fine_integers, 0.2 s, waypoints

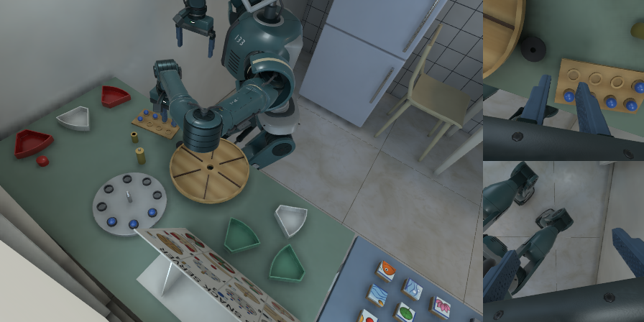R 262 -38 242, 0 2 -100, 90 -44 -1, 110. L 345 186 98, 0 0 -100, 87 -50 0, 31. Base. Camera 266 925 870, -16 -58 -79, -99 8 14
26173,-3759,24163,-26595,-16484,-151,11000,34541,18647,9808,-27179,-15715,-71,3058,0,0,0

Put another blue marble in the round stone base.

26172,-3767,24145,-26585,-16479,-149,11000,33982,13361,8708,-27205,-15738,96,3058,5,-9,-3
